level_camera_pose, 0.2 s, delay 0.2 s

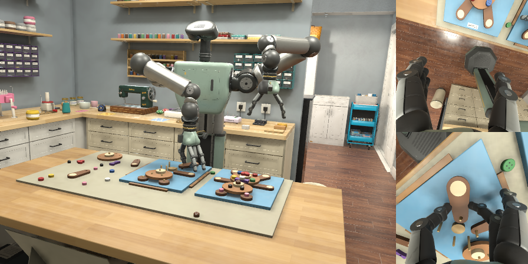R -26 418 1408, 0 100 1, 63 1 -78, 31, tips 0 -29 145, 23 78 145, 0 19 146, -23 77 145. L 311 191 1459, 0 100 0, -98 0 21, 126, tips 0 76 145, 23 -74 147, 0 -74 147, -23 -74 147. Base. Camera 1324, 1 19 98, 100 -4 0
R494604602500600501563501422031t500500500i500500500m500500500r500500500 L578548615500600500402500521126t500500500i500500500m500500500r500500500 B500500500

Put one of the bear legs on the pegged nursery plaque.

R494606602500600501563501422016t500517496m500478492
